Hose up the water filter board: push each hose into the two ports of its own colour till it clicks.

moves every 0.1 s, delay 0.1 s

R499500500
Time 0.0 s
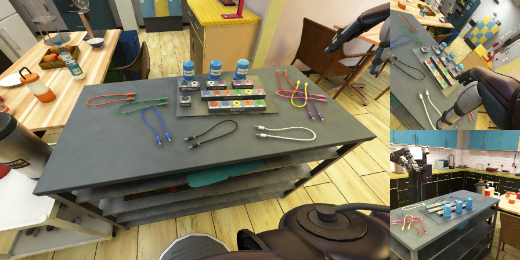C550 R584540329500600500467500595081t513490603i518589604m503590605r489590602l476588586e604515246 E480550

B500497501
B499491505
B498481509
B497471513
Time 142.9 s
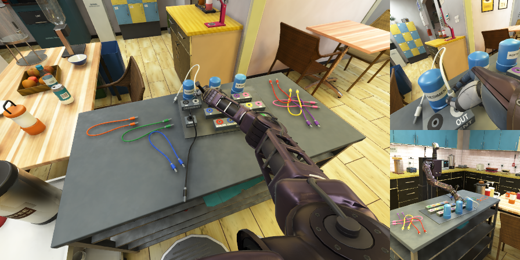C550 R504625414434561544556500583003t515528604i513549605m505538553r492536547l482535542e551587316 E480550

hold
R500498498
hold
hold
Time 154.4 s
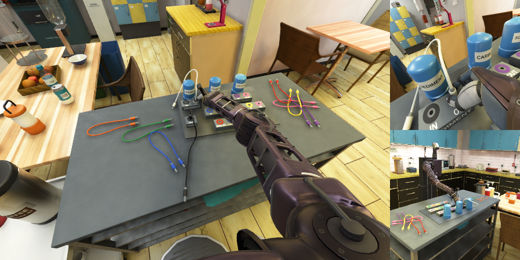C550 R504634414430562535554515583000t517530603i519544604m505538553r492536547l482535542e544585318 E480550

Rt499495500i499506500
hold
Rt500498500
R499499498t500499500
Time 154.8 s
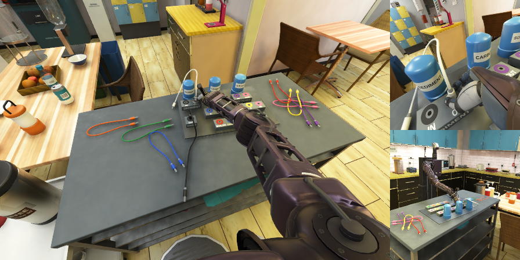C550 R505634414430562535555515582007t516525604i516550604m505538553r492536547l482535542e544585318 E480550

hold
R499496498t499501500i499502500m500499502r500500501l500500501e504496501
R500493497t498500501i498503501m500499505r500497503l501498502
R500491497t497500501i497503501m500498506r500499504l500499503
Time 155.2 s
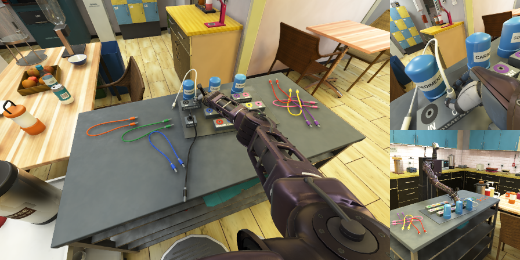C550 R504634414430562535555515582008t516524604i516552605m505538553r492536547l482535543e544585318 E480550

R501492496m500499506r500499503l501498504
R500492497t498499500i498501500m500500505r500500505l500499505
R500493497m500500502
R499495498m500500502r500500504
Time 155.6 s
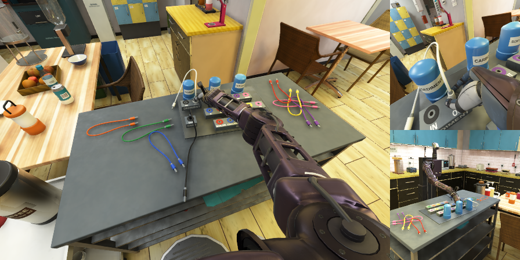C550 R505631413430562535555515582009t513524605i513555606m505536560r492534551l482533547e548584318 E480550

Rm500501501
Rl500500501
Rt500505500i500495500
hold
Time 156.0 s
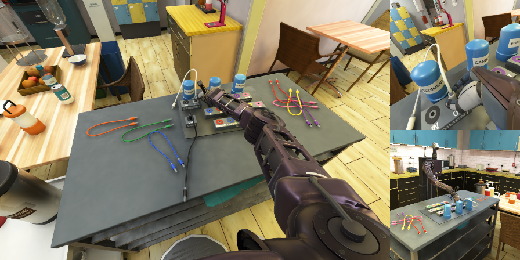C550 R505630413430562535555515582010t513523604i513555605m505537562r492534555l482532550e549584318 E480550

Rt500505500i501494500
Rt500505500i500499500
Rt500501500i500497499
Rt501508497i502489496m500500499r500500499l501501499
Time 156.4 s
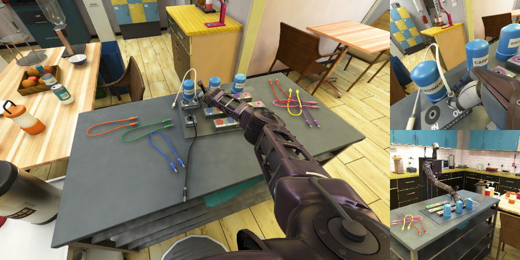C550 R505630413430562535555515583004t513528605i513552606m505537562r492534555l482532550e549584318 E480550

R500499498t502516494i504481493m500500497r500500497l501500498
Rt502522491i504477490
Rt502521491m500500497l501500498
Rm500500497r500500498l501500498
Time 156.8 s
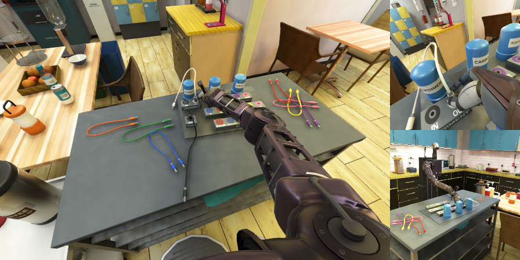C550 R505630413430562535555515583002t512529604i515550605m505537559r492534553l483533548e549584318 E480550

Rt504521491r500500498
Rm500500497r500500498l500500498
Rr499500498l500500498
hold
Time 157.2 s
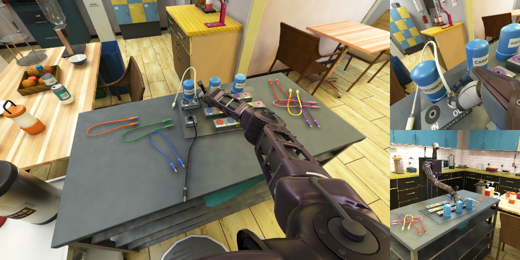C550 R505630413430562535555515583002t513529604i515550605m505537556r492534551l483533546e549584318 E480550

Rm500500498r500500498l500501498
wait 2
R499499498t505527487i504472486m500501498r500501499l500501499
R499501498t505529485i504471484
R499503498
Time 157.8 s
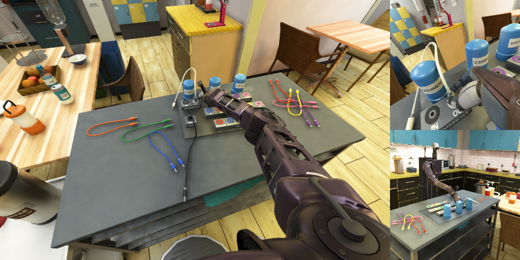C550 R505630413430562535555515582002t513529604i515550605m505537554r492534548l482534544e549584318 E480550

R499506497t506529485r499501499l500501499
R499509497
R499511497499500500500
R498513496
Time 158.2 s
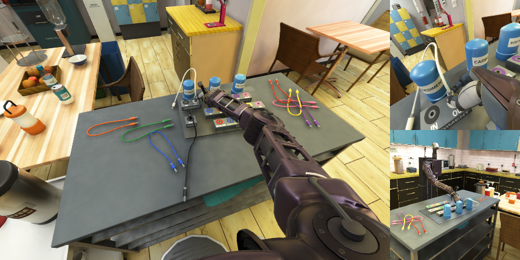C550 R505630413430562536555514583002t515530604i514550605m505538552r491535547l482535543e548584318 E480550

R497515496
R497515496t501528486r500501500
Ri505470483
hold
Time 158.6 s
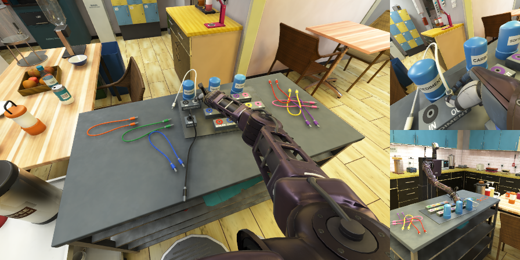C550 R505632414429561536555514583002t518530604i514550605m505538552r491536547l482535542e547585318 E480550

hold
R498506497499500499500t499527486i505471484
R499500498500500500500t499520491i503478490
R499500498t500507498i501492498
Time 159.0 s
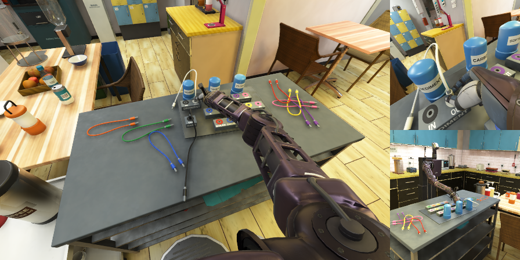C550 R505631413430561537555514583002t518530604i514550605m505538552r491536547l482535542e548585318 E480550

R499500498t501499500i500501500
Rt501497500i500503500
Rt501496500i500505500
Rt498495500i500505499m500499504r500498502l500499503
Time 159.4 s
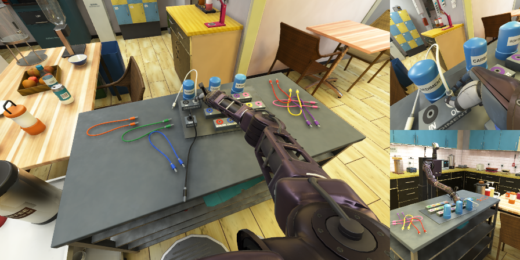C550 R506631413429561537555514583005t518527604i514552606m505538552r491536547l482535542e550585317 E480550

Rt496496500i499504499m500498506r500499503
Ri499501500m500499507r500498506l501498505
R499498498500500499500t497499500m500500506l500499502
R498495499501500494500r500500502l501498503
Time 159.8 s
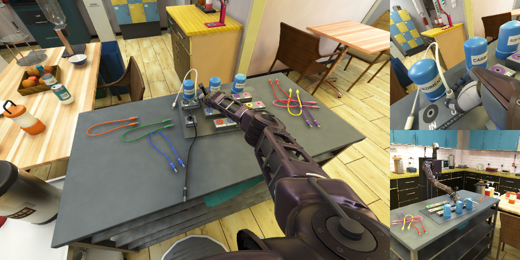C550 R506631412429561536555514583011t515523604i513557605m505536558r491535550l482534545e550585317 E480550

R497491499502500489500t499500500r500500502
R496488499503499487500t499500500m500500502l501499502
R497489499503500488500
R498493499502500493500r500500502
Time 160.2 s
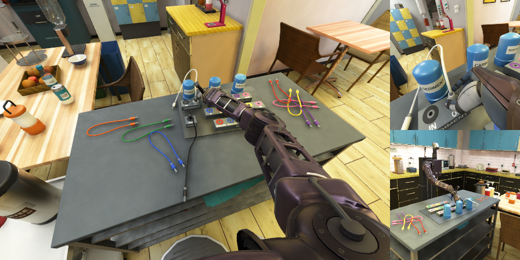C550 R505629413438569537555505583011t513522604i513556606m505537561r492534554l482532548e550584318 E480550

Rl500501501
hold
R500499499t500504500i500494500
hold
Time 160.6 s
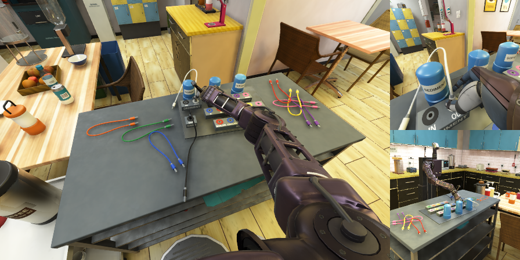C550 R505627413442572538555500583011t513522604i513556606m506537563r492534556l482533550e549583318 E480550

Ri500494500
Rt500503501i501494500
Rt500503500
Rt500504500i500499499
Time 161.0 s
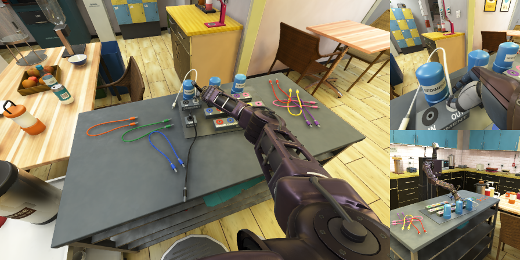C550 R505627413442572538556500583004t513527605i513549606m506537563r492534556l482533550e549583318 E480550

Rt500506500
hold
hold
Rt500508497i501491498m500500499r500500499
